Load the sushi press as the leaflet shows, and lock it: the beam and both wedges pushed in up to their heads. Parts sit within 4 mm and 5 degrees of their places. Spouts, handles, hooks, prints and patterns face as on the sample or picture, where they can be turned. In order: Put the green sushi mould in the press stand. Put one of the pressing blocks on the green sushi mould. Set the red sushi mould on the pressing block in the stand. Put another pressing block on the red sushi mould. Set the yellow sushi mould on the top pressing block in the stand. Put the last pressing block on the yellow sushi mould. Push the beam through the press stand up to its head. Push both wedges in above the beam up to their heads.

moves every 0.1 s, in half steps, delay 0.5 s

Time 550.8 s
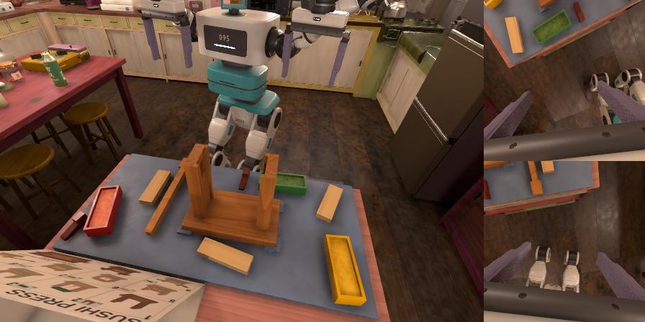C542 R446568447500600500412500548128e412514513 L550569417500600500412500548128e600519470

hold
L502500500
L506502500500498500500
L516508502500494502500
L526514503502490504500
L536522503504486504500
L540528505504484504500
L540536509504484506500
L538546511506484508500
L532554511508486508500
L520560512510488506500e532574493
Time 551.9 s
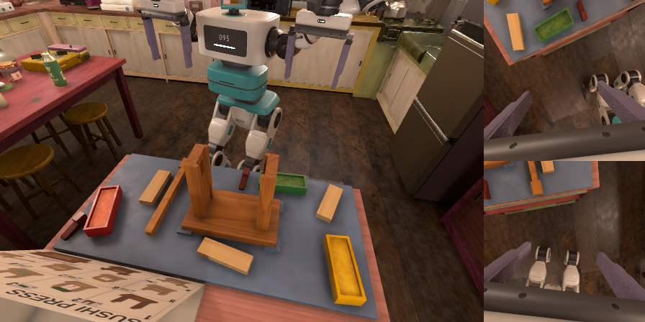C542 R446568447500600500412500548128e412514513 L553570417498600500410498544128e603522471

L506564514510490506500e526582485
L492568512510492506500e518584478
L478566512510498504500e509584470
L462562509508502502500e497578460
L450556507504506500500e487574452
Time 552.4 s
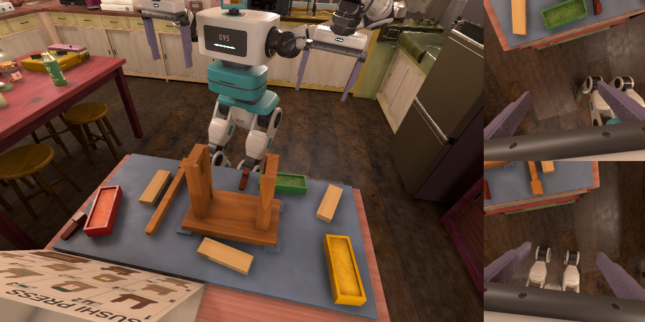C542 R446568447500600500412501548128e412514513 L564583420490599505405489529128e615540472

L442546507502510498500e475566447
Re502498500 L436536505500512498500e467556443
L434528505496514496500e461542443
L436518503492514494500e457528445
L440510503490514492500e457518449
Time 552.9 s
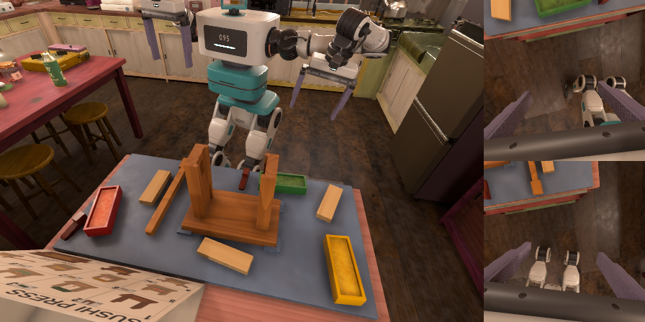C542 R446568447500600500412500548128e412514513 L560599422485598512405483525128e617558466

L446504501488514492500e455508453
L452500501488512494500e459500461
L460498501490510494500e465498467
L470498499490508494500e469496473
L478498500492508496500e476494481
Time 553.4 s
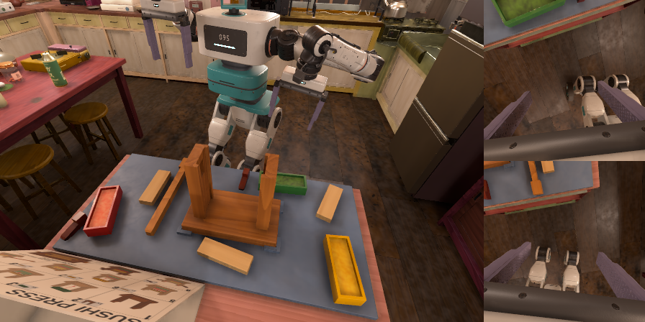C542 R446568447500600500412500548128e412514513 L543609424491599512407487536128e608572451

L486496500
L494498500498502500500
hold
hold
B501500501
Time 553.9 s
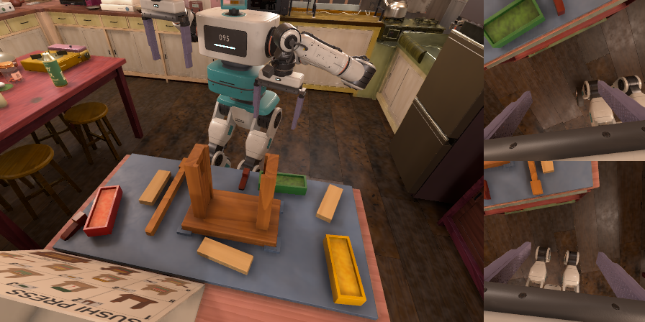C542 R446568447500600500412500548128e412514513 L530609424500600501412499547128e596572440

B505500507
B514500518
B525501532
R500502496 B535501544
B543502555
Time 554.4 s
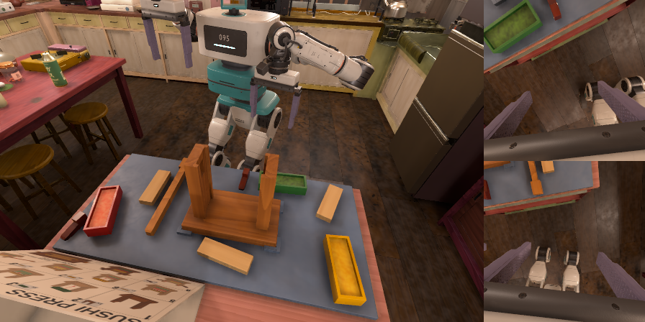C542 R446568447500600500412500548128e412514513 L529608424500600500412500548128e595572439

L502502500 B549503563
R502500498 B554504570
B557504574
B558504575
B557504574
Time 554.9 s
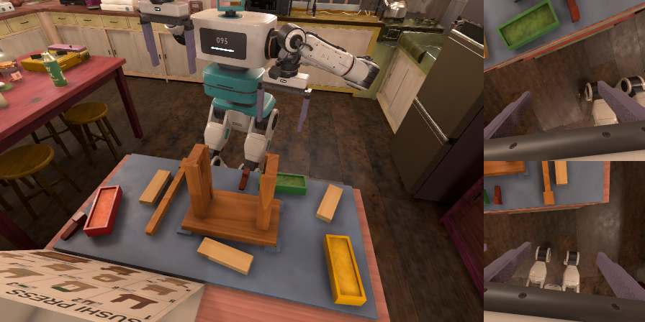C542 R451568430500600500408500538128e411514496 L536608416500600499408500538128e600572439

B554504570
B549503564
B543502556
L499498502 B535501546
B526501535
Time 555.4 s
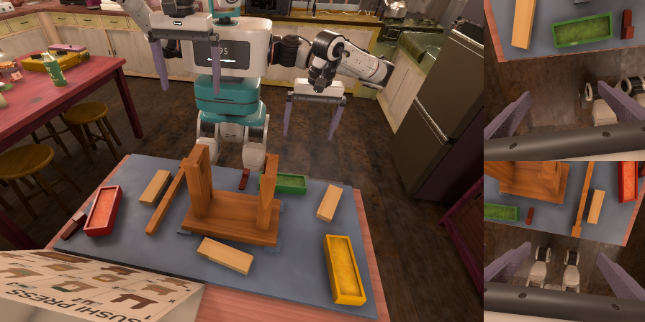C542 R475568389500600500400500509128e418514436 L560608401500600500400500509128e615572442

R499500502 B517501522
L500498500
R497500500 L498498499
R496498502 L497498500
hold
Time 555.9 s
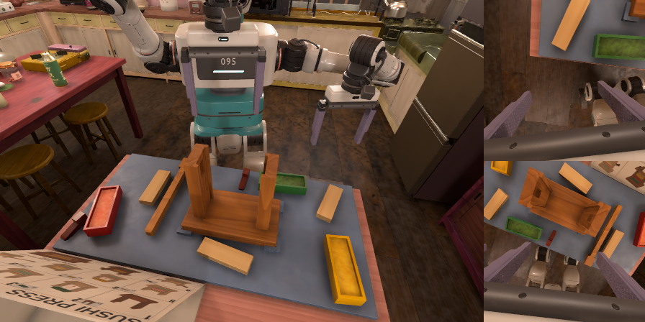C542 R495568367500600500400500490128e430514406 L577608395500600500400500491128e623572445

hold
hold
hold
R486508502500500500460 L490502497500492500460
R469518502498500499460 L478506493502482501460e493498480
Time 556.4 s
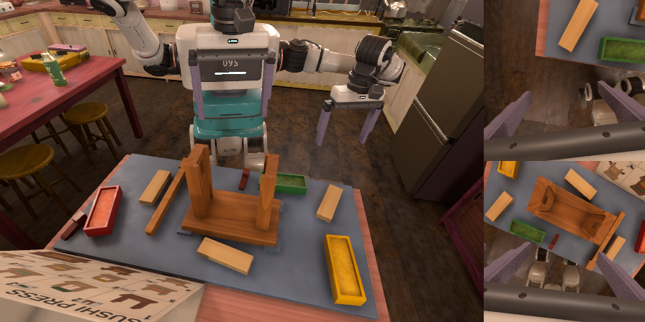C542 R498568365500600500401500488128e433514399 L579608395500600500401500488128e625572446

R439534502497500500460 L458510486504468501460e490486467
R415548504497498500500 L442516481504456501500e484480455
R398556506496498499500 L430518477506446502460e480478447
R392560507496498499500 L424520475505440504500e473486442
R391560505497498500500 L422520474505438504500e469494442
R392562504497498500460 L420522473504438505500e468504443
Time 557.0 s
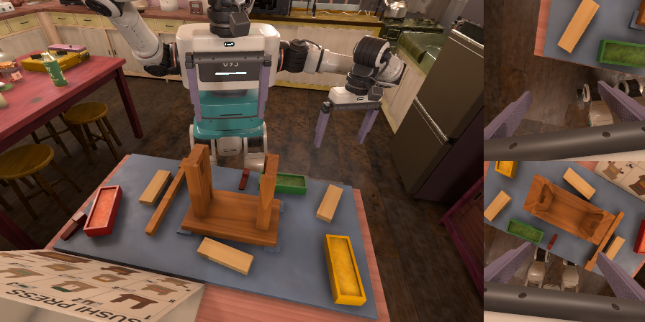C542 R495570365501600499401501488128e428514399 L577609394500600500402500482128e624572444

R391562498496500502480 L420522473502438507500
R392562491496498502500e413548530 L420520473502438507500
R394562481497498500500e422550531 L422520474502440507500
R396562472497498500500e430554533 L425520474502442507500
R397562467496498502500 L437522478501450506500
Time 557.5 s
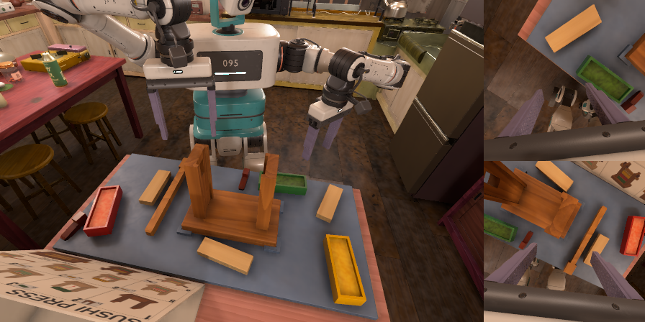C542 R466587366502600495401501486083e395522404 L556614387496600505426501432082e615568426

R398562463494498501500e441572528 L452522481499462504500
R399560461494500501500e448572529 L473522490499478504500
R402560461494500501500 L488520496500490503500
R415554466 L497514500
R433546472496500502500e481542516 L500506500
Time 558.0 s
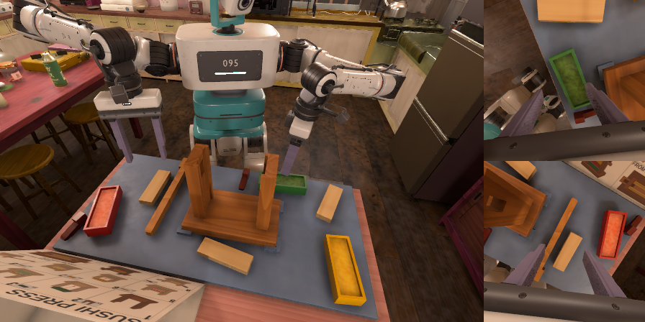C542 R437604362502600491401501484074e373537413 L535620380488599504474500404082e605570414

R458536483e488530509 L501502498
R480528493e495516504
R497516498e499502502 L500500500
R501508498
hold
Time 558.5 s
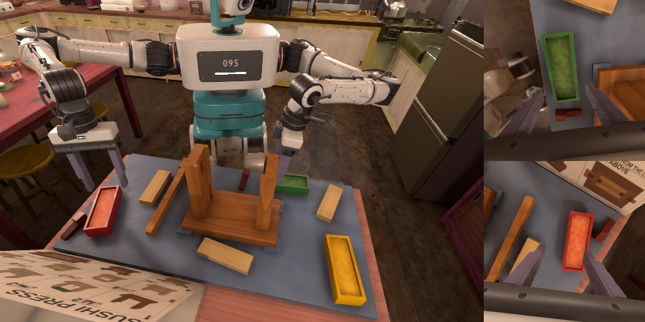C542 R413618353503599488401501483074e364550419 L530625378486599502488500401082e604572413

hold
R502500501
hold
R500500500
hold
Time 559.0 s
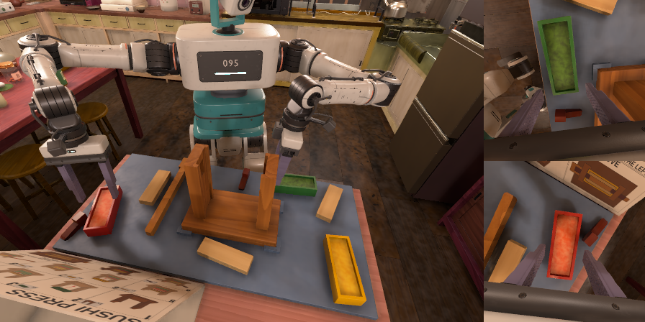C542 R407625350502599486401500483074e362554421 L530625378486599502488500401082e604573413

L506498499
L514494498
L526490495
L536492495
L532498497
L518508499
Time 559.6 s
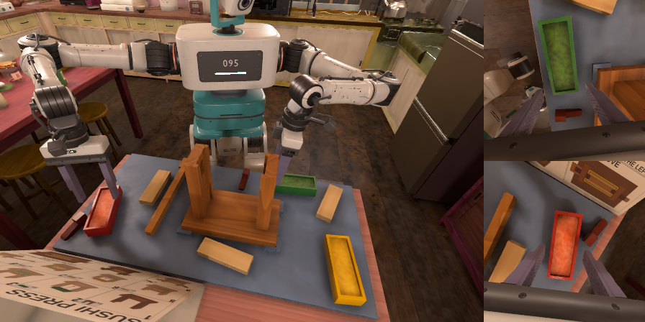C542 R407625350502599486401500483074e363554420 L530625378486599502488500401082e604573413

L506510499
L501508498
hold
L500502500
hold
